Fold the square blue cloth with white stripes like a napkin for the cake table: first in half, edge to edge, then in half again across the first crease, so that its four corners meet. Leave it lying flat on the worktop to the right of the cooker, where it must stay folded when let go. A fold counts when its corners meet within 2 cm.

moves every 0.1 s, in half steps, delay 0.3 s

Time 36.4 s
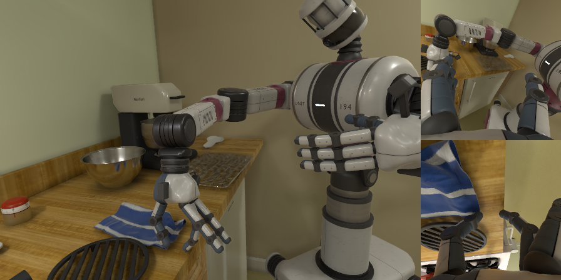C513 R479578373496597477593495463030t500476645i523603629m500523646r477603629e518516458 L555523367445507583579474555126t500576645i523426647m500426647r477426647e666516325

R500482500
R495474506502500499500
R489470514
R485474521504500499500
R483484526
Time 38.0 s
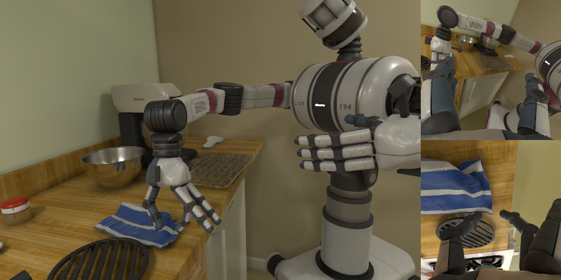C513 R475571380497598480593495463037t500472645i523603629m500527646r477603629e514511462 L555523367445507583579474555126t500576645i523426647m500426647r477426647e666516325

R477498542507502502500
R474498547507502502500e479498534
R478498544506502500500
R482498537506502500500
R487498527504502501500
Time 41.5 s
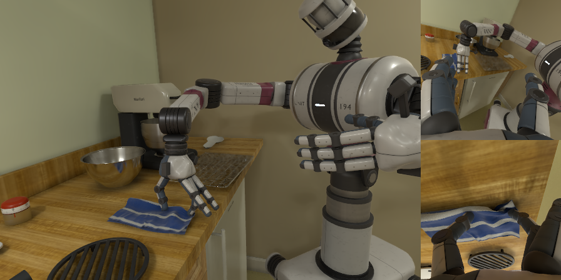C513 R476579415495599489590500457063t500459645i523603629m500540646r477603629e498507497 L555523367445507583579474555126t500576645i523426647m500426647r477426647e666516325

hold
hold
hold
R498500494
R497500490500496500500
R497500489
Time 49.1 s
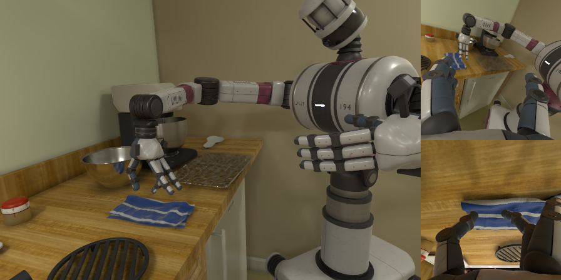C513 R448571432494599490593502463039t500469645i523599633m500526646r477599633e497507503 L555523367445507583579474555126t500576645i523426647m500426647r477426647e666516325

R495524491500494500500t500501501i500503497m500507502r500503497
R498520492501492502500
R498516492501492502500m500506501
R497510489500490500500
R497504490500492500500
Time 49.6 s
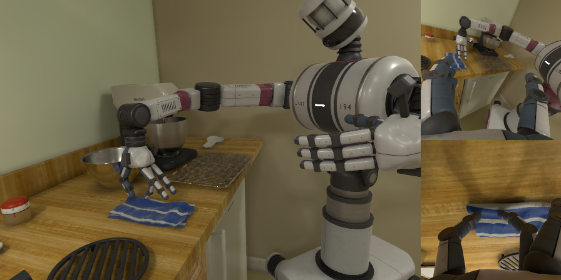C513 R444577431497600491595500468033t500473645i523602630m500523646r477602630e498511496 L555523368445507583579474555126t500576645i523426647m500426647r477426647e666516325

hold
R500500500
hold
hold
R499500498500498500500
R499500496499494498500
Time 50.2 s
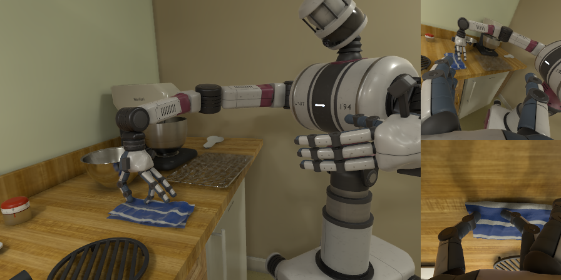C513 R444579430497600491596500473036t500472645i523603629m500526646r477603629e499513493 L555523367445507583579474555126t500576645i523426647m500426647r477426647e666516325

R498500492501490498500
R495500491501486498500
R495500491502486499500
R498502494502490499500
R499502496500494500500
R499500498
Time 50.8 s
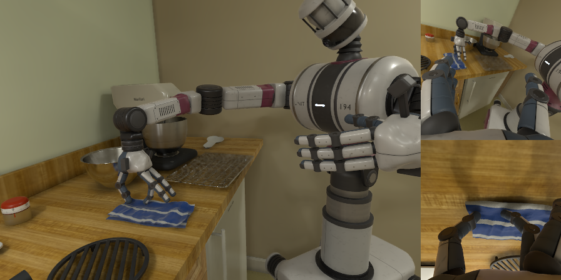C513 R443578428500600492598499481036t500472645i523603629m500526646r477603629e500514488 L555523367445507583579474555126t500576645i523426647m500426647r477426647e666516325

hold
R500500500t500501500
hold
R500494500
R502482499
R508472493497504505500
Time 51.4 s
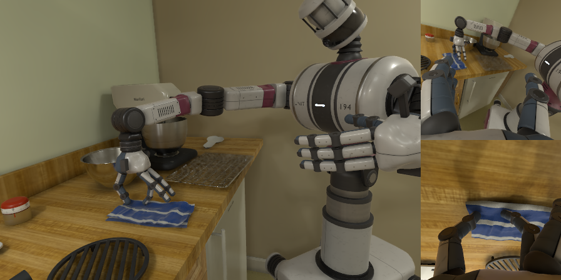C513 R443579427500600492599499485036t500472645i523603629m500526646r477603629e501514487 L555523367445507583579474555126t500576645i523426647m500426647r477426647e666516325

R517468487495506512500e488476543
R530470476495506518500e490472549
R545478463494506523500e491470540
R550488458497508511500e498480509
R542496460502508491500
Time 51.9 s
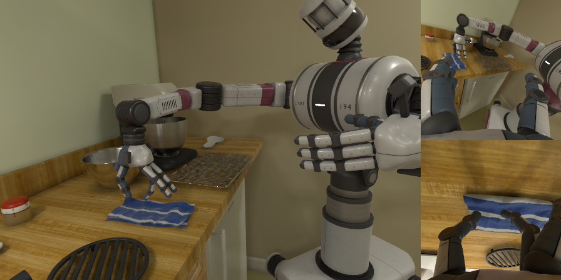C513 R446572425492599490598506481035t500473645i523603629m500526646r477603629e499509494 L555523368445507583579474555126t500576645i523426647m500426647r477426647e666516325

R530498468503504480500
R522502477503502482500
R513502488501502489500
R507502494
hold
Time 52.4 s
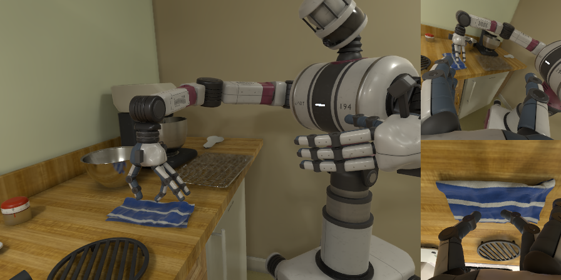C513 R456570416495599491597503476035t500473645i523603629m500526646r477603629e500507489 L554523367445507583579474555126t500576645i523426647m500426647r477426647e666516325

hold
R500502500
R502510499502502499500
R503518497502504499500
R503522497502504499500
R502522499
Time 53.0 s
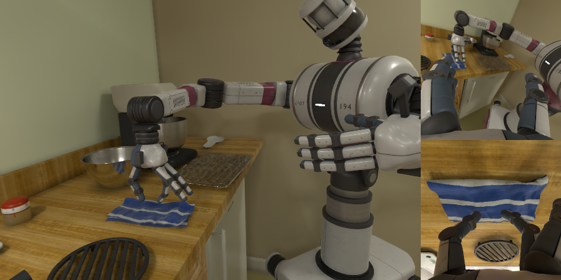C513 R457571415497600491597501475035t500473645i523603629m500526646r477603629e501508487 L555523367445507583579474555126t500576645i523426647m500426647r477426647e666516325

R500520500500502500500
R500518500
R500518500
R500516500
hold
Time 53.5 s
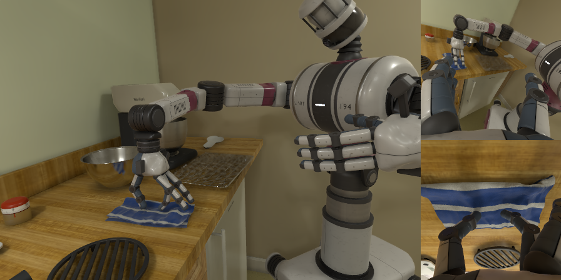C513 R458577414497600492596501473035t500473645i523603629m500526646r477603629e501510486 L555523367445507583579474555126t500576645i523426647m500426647r477426647e666516325

R500502500
Rt500504500m500496500
Rt500505500
Rt500505500m500495500
Rt500505500m500495500
Rt500505500m500495500
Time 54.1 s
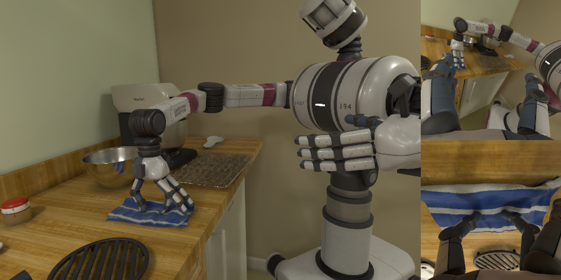C513 R458579414497600492596501473032t500474645i523603629m500524646r477603629e501511486 L555523367445507583579474555126t500576645i523426647m500426647r477426647e666516325

Rt500505500m500495500
Rt500505500m500495500
Rt500505500m500495500
Rt500505500m500495500
Rt500505500m500495500
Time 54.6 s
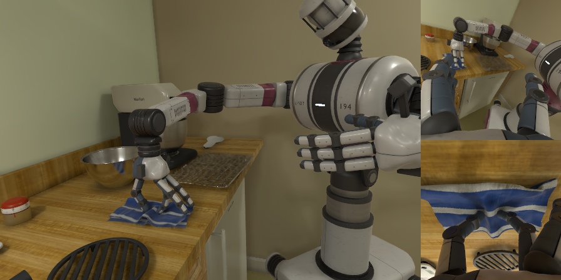C513 R458579414497600492596501473019t500481645i523603629m500517646r477603629e501511486 L555523367445507583579474555126t500576645i523426647m500426647r477426647e666516325

Rt500505500m500495500
Rt500505500m500495500
Rt500505500m500495500
Rt500505500m500495500
Rt500505500m500494500
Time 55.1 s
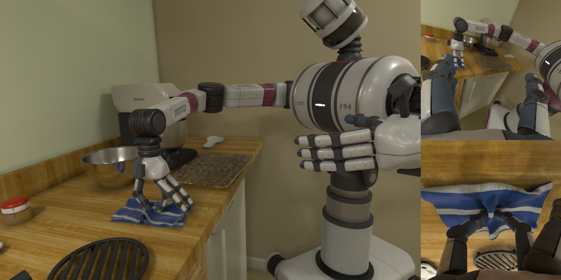C513 R458579414497600492596501473006t500487645i523603629m500511647r477603629e501511486 L555523367445507583579474555126t500576645i523426647m500426647r477426647e666516325

Rt500506500m500493500
Rt500502499m500497498
Rt500509496i500498502m500487494r500498502
Rt500515493i500496504m500477489r500496504
Rt500519490i500494505m500471484r500494505
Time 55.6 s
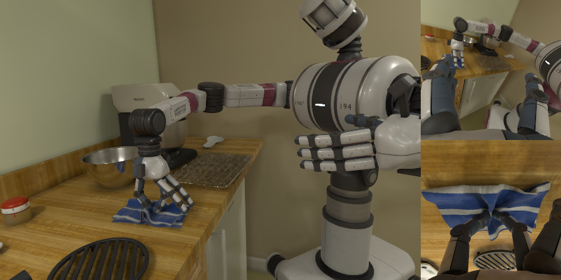C513 R458579414497600492596501473000t500490646i523603629m500508649r477603629e501511486 L555523368445507583579474555126t500576645i523426647m500426647r477426647e666516325

R500504500i500494505r500494505
Rt500519491i500494505r500494505
Ri500494505r500494505
Ri500493505r500493505
Ri500494504r500494504
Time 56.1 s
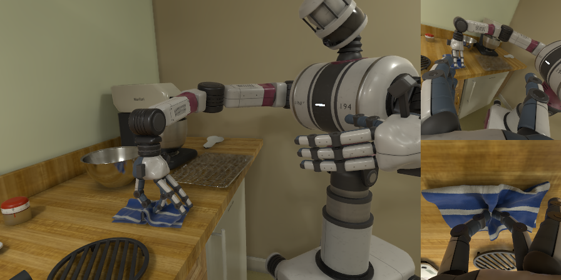C513 R458579414497600492596501473000t500491646i523597634m500508648r477597634e501511486 L555523367445507583579474555126t500576645i523426647m500426647r477426647e666516325

hold
Ri500496502r500496502
Ri500496502r500496502
Ri500495502r500495502
Ri500495503r500495503
Ri500495503r500495503
Ri500495502r500495502
